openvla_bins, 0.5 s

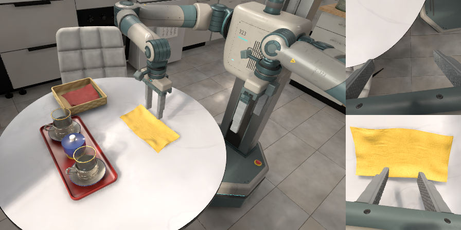R -75 -17 944, -10 76 65, -64 -55 54, 62. L 243 14 778, -11 76 64, 72 -39 58, 128. Camera 1409, 11 -76 -64

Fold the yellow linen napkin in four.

129 129 127 128 124 125 123 131 128 126 128 128 128 255
